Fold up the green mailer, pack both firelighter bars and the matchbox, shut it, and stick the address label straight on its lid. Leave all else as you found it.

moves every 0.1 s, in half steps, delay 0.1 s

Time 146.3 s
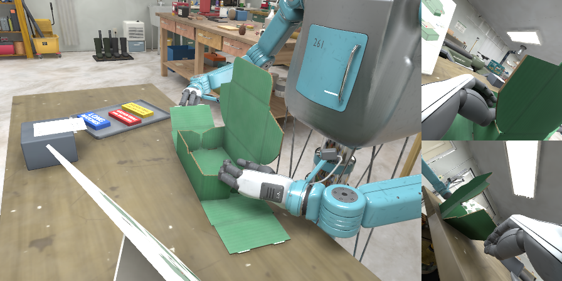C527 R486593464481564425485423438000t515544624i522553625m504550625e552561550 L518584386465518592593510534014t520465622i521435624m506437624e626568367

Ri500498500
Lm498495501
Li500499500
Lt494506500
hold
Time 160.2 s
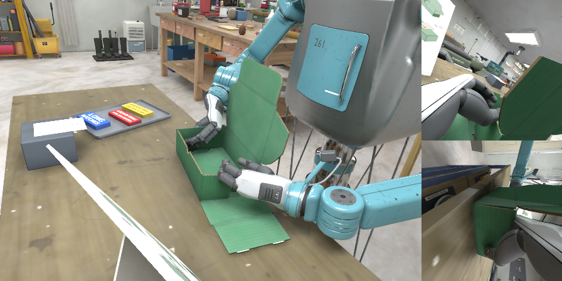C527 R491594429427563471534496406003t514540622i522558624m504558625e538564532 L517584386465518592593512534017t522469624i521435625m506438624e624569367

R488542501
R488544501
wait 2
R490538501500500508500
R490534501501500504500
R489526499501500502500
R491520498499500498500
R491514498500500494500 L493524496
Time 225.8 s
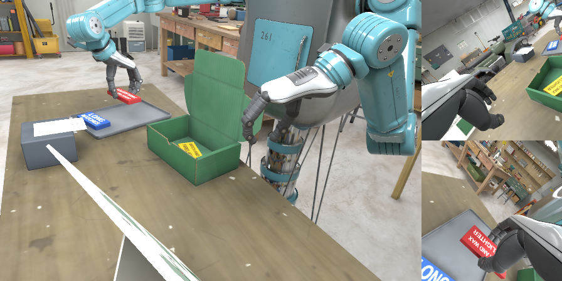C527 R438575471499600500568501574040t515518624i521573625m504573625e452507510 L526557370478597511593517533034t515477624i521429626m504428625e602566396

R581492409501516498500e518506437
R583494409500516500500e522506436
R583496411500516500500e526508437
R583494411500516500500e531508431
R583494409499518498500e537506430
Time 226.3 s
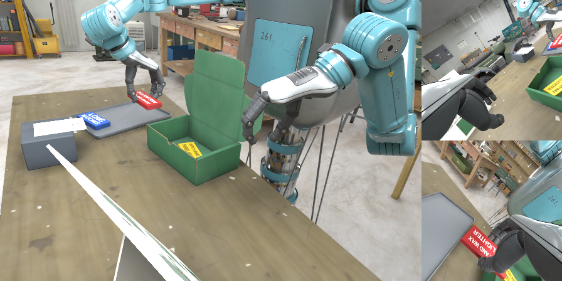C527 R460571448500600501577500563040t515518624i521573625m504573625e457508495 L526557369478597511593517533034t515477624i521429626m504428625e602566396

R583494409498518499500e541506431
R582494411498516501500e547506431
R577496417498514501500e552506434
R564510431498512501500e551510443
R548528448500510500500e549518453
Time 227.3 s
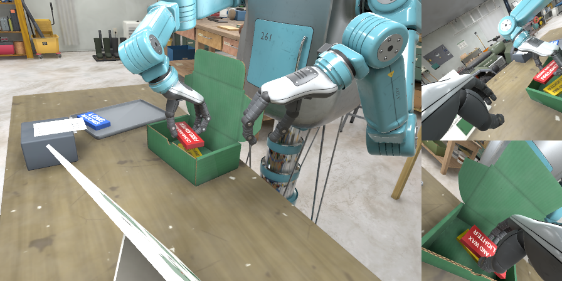C527 R489581416500600500589500546040t515518624i521573625m504573625e480516467 L526557369478597511593517533034t515477624i521429626m504428625e602566396

R500540500
R498530501
R500522500
R498516501
R500514500
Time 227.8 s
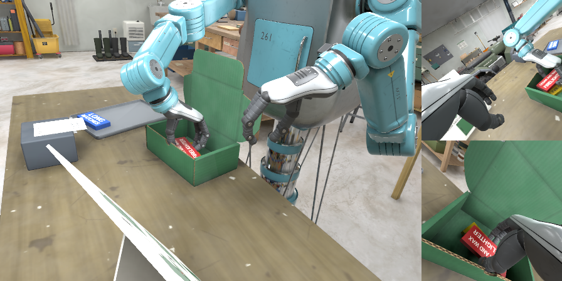C527 R489592416500600500589500546040t515518624i521573625m504573625e485522465 L526557369478597511593517533034t515477624i521429626m504428625e602566396

hold
hold
hold
Rt500507499i500495499m500498499
Rt499500500i500499500m500499500
Rt500499500i500501500m500501500
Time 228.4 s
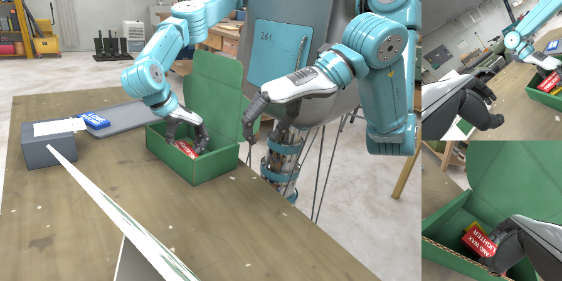C527 R489593416500600500589500546041t515517624i521573625m504573625e487523464 L526557369478597511593517533034t515477624i521429626m504428625e602566396

Rt500499500i500502500m500502500
Rt500498500i500503500m500503500
Rt500497500i500503500m500503500
Rt500492500i500508500m500508500
hold
Rt500493500
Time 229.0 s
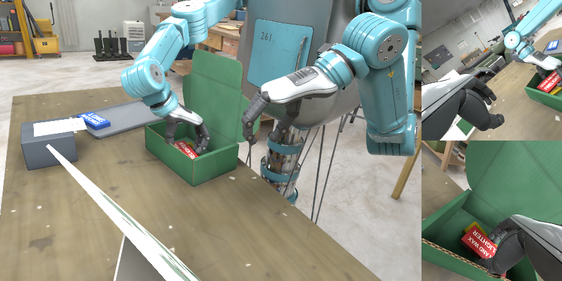C527 R489593416500600500589500546050t515513624i521578625m504578625e487523464 L526557369478597511593517533034t515477624i521429626m504428625e602566396

hold
hold
hold
R500492500t501499500
R500476500t501500499
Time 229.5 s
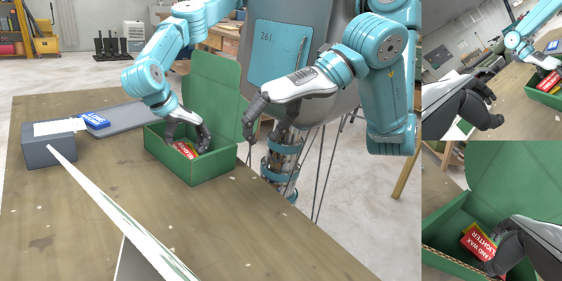C527 R489593416500600500589500546061t515507624i521583625m504583625e487523464 L526557369478597511593517533034t515477624i521429626m504428625e602566396

R500452500t500501500
R500426500t500501500
R495412504499504498500t500502500e454450521
R486412508499514498500e448448531
R474432518502528499500
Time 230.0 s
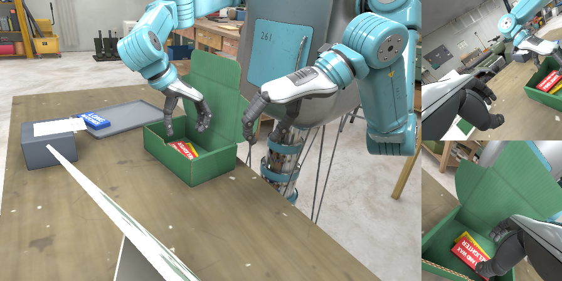C527 R488576416500600499590500544059t516509624i521583625m504583625e477515469 L526557369478597511593517533034t515477624i521429626m504428625e602566396

R458460528502544499500
R447484535499554498500
R445494536499556498500
R447500535500556500500e450494584
R447500535500558500500e457492584
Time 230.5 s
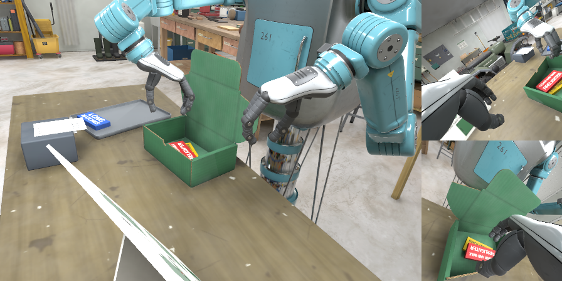C527 R476568424500600500600500502059t516510624i521583625m504583625e461510487 L526557370478597511593517533034t515477624i521429626m504428625e602566396

R445498536500558500500e464494587
R446498538499558498500e471496583
R445500536499556498500
R445500536500556500500
R445500536500556500500
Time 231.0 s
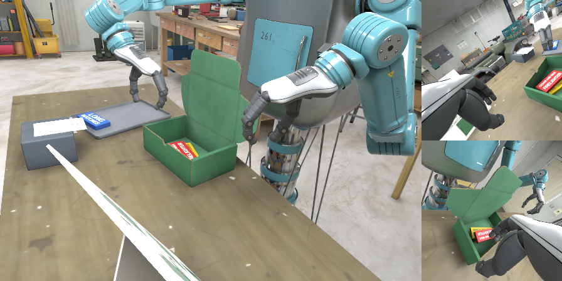C527 R462568434500600500587500450059t516510624i521583625m504583625e452508509 L526557369478597511593517533034t515477624i521429626m504428625e602566396

R445498536500558500500
R445498536500558500500e494484570
R445498536500556500500e499484565
R447498535500556500500e502484560
R447498535500556500500
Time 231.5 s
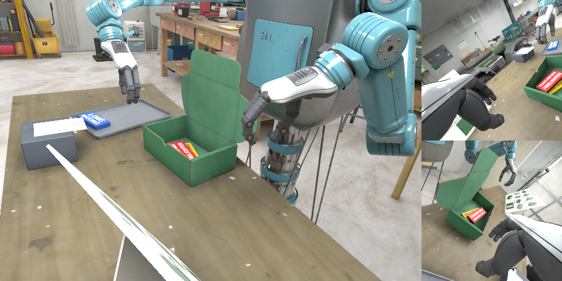C527 R447568443500600500549500413059t516510624i521583625m504583625e450506529 L526557369478597511593517533034t515477624i521429626m504428625e602566396

R447500535500556500500
R445498536500558500500
R445500536500558500500
R445500536500558500500
R447498535500558500500e508482531
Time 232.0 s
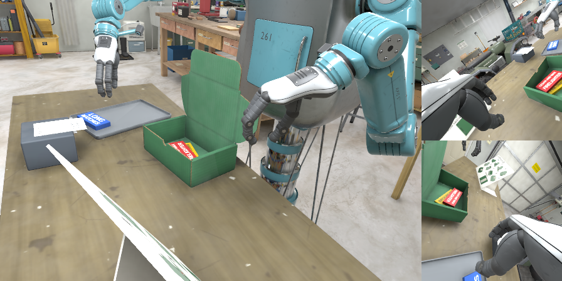C527 R432568453500600500498500400059t516510624i521583625m504583625e452502542 L526557369478597511593517533034t515477624i521429626m504428625e602566396

R447498535500558500500e507482525
R447500535500556500500
R445502536500558500500
R450516530500552500500
R463544525500540500500
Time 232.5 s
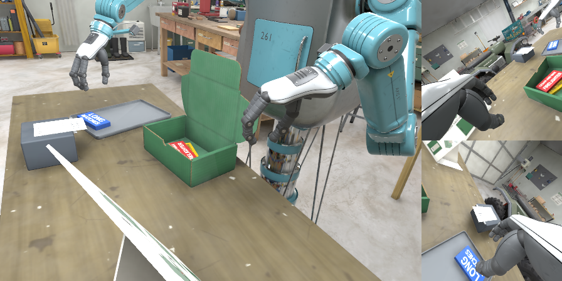C527 R418568462500600500448500415059t516510624i521583625m504583625e454499549 L526557369478597511593517533034t515477624i521429626m504428625e602566396

R477558515500524500500
R491554506500512500500
R499536502
hold
hold
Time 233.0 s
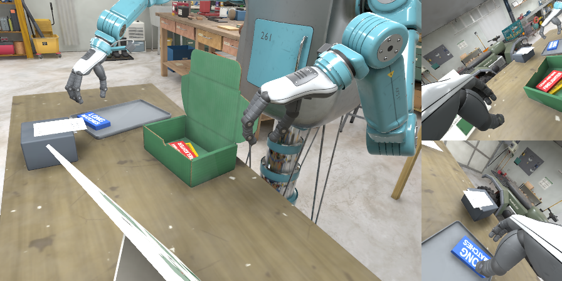C527 R414579465500600500435500424059t516510624i521583625m504583625e453504547 L526557369478597511593517533034t515477624i521429626m504428625e602566396

hold
R502518499
R502536499
R504554499e495516481
R504562499
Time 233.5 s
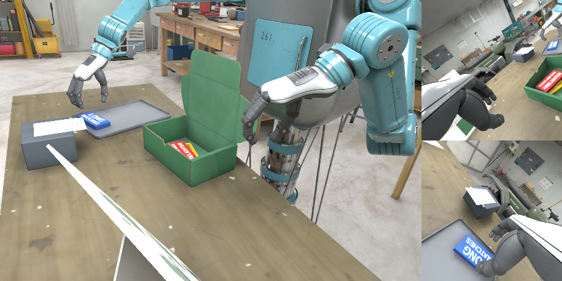C527 R414584465500600500435500424059t516510624i521583625m504583625e453506546 L526557369478597511593517533034t515477624i521429626m504428625e602566396

R504552501
R505538503
R503526503
R503520503
hold
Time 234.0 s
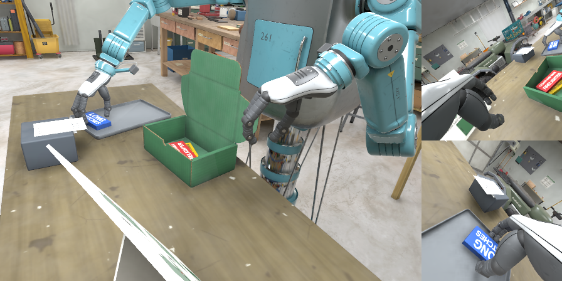C527 R415596466500600500435500424059t516510624i521583625m504583625e453511543 L526557369478597511593517533034t515477624i521429626m504428625e602567396

hold
R500500500
hold
Rt499504500i500497500m500497500
Rt499506500i500495500m500495500
Ri500495500
Rt500505500i500495500m500495500
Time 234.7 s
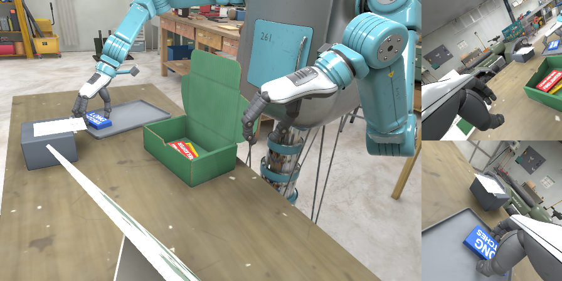C527 R416597466500600500435500424054t515512624i521581625m504581625e453511543 L526557369478597511593517533034t515477624i521429626m504428625e602567396

Rt500504500i500496500m500495500
Rt501500500i500499500m500501500
Rt501505500i500497500m500500499
Rt501511499i500495499m500498499
R500496500t500514498i500492499m500496499
R500482500t500512498
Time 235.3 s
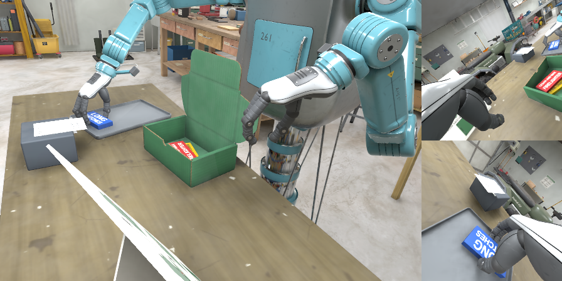C527 R416597466500600500435500424046t515516624i521577625m504578625e453511543 L526557369478597511593517533034t515477624i521429626m504428625e602567396

R500462500t500513498i500491499m500495500
R500434500i500490499
R501410498500498500500
R518408489500482500500
R533422478502464499500
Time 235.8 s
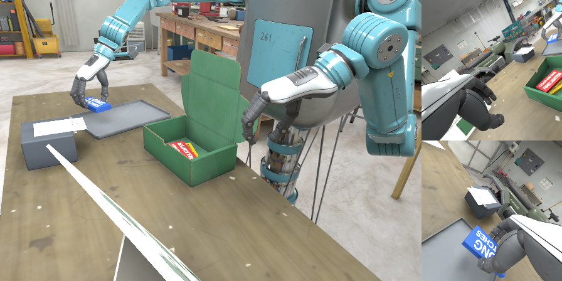C527 R416581465500600500436500423045t515517624i521577626m504577625e453506547 L526557369478597511593517533034t515477624i521429626m504428625e602567396

R546454471502450499500e499472498
R551482465500444500500
R552494463500442500500
R553498465499442498500
R555498464499442498500
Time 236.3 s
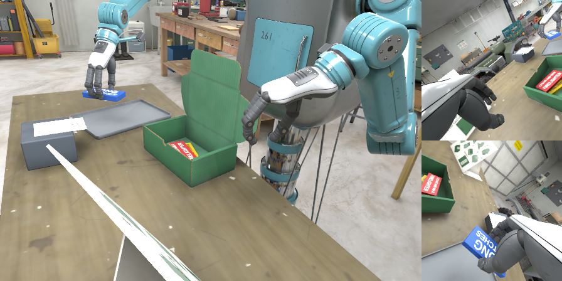C527 R429572457500600500479500402045t515517624i521577626m504577625e453500546 L526557369478597511593517533034t515477624i521429626m504428625e602566396

R555498464500440500500
R555496464500440500500
R555496464500442500500
R555498464500442500500e493510450
R553498465500442500500e493508444
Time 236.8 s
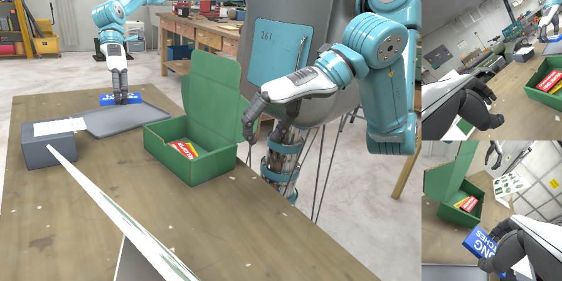C527 R444571448500600500532500405045t515517624i521577626m504577625e451504537 L526557369478597511593517533034t515477624i521429626m504428625e602566396

R553496465500442500500e496510441
R553496465500442500500e500512438
R555498464500442500500e503512429
R555498464500442500500e507510426
R553496465500442500500e510506425
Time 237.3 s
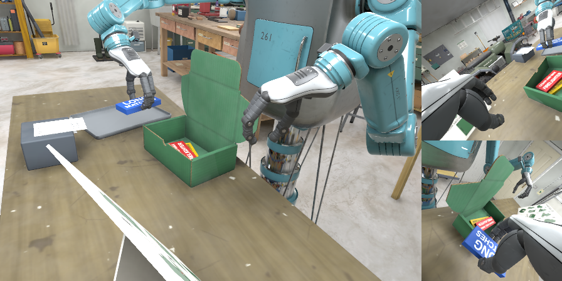C527 R458570438500600500577500436045t515517624i521577626m504577625e450507520 L526557369478597511593517533034t515477624i521429626m504428625e602566396

R553498465500442500500e515508419
R553496465500442500500e520506420
R555496464500442500500e526504420
R553498465500442500500e533502416
R553498465500442500500e540500412
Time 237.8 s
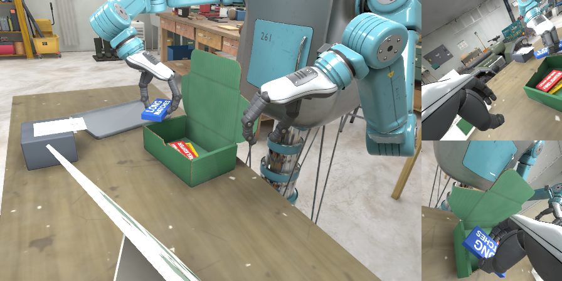C527 R472570429500600500599500485045t515517624i521577626m504577625e455509499 L526557369478597511593517533034t515477624i521429626m504428625e602567396

R553502467500444500500
R551510467500448500500
R546524473501460502500
R538538479501470502500t502513498
R528552488498484501500
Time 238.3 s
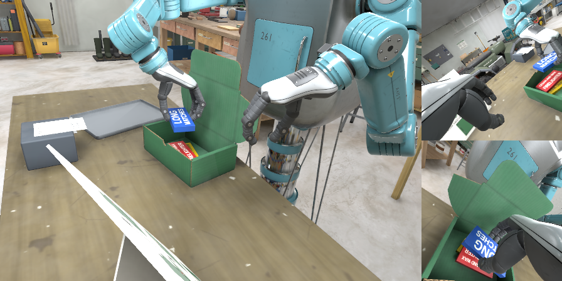C527 R486573420500600501595500530045t515517624i521577626m504577625e467511478 L526557369478597511593517533034t515477624i521429626m504428625e602566396

R519558495498494501500
R512554499
R510546499
R506534498
R502524499500500500500e509506494
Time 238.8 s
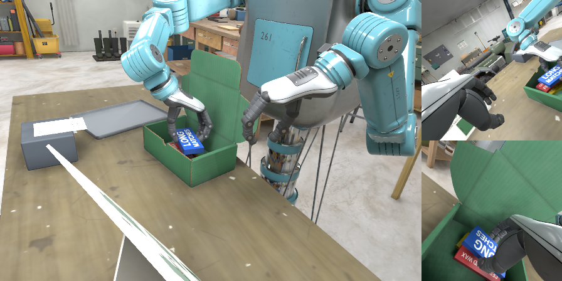C527 R490587419500600500594500535045t516517624i521577626m504577625e473519474 L526557369478597511593517533034t515477624i521429626m504428625e602566396

R500516500
R500512500
R500508500
hold
hold
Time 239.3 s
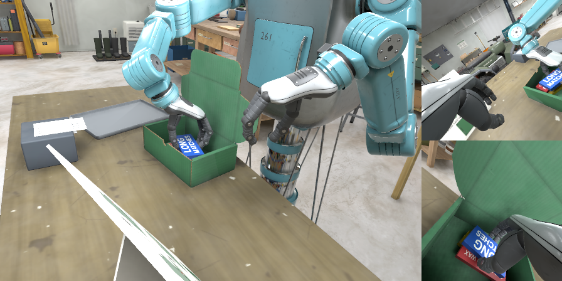C527 R490590419500600500593500536045t516517624i521577626m504577625e475520473 L526557369478597511593517533034t515477624i521429626m504428625e602566396

R500500500t500510499i499493499m500496499
Rt500503500i500498500m500499500
Rt500499500i500501500m500501500
Rt500499500m500502500
Rt500499500i500502500m500502500
Rt500498500i500502500m500503500
Rt500495500i500506500m500505500
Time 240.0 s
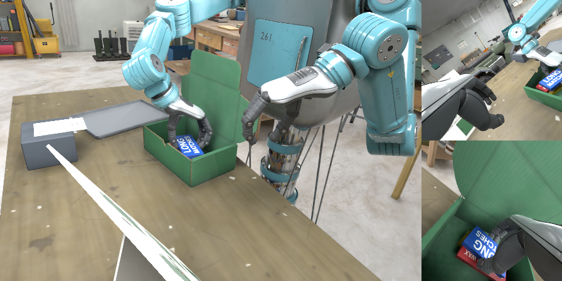C527 R490590419500600500593500535049t516514624i521578626m504579625e475521473 L526557369478597511593517533034t515477624i521429626m504428625e602566396

hold
hold
Ri500501500
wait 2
R500498500
R500486500
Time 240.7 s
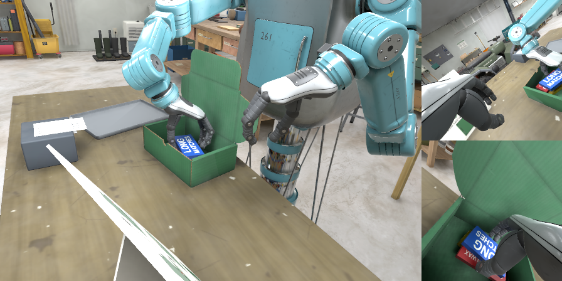C527 R490590419500600500593500535059t515510624i521584626m504584625e475521473 L526557369478597511593517533034t515477624i521429626m504428625e602566396

R498468499
R495442497
R489424499500502500500
R476418504500510500500e468454521
R460426513502522499500e461456533
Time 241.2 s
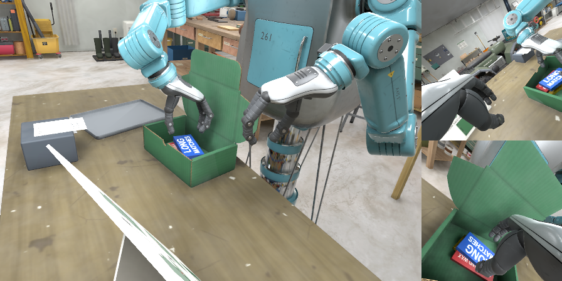C527 R488577419500600500594501534059t515510624i521584626m504584625e472515474 L526557369478597511593517533034t515477624i521429626m504428625e602566396

R444450524499538498500e451472555
R434476532499550498500e447486572
R431488537500554500500
R432492539502554499500
R431492537501554498500
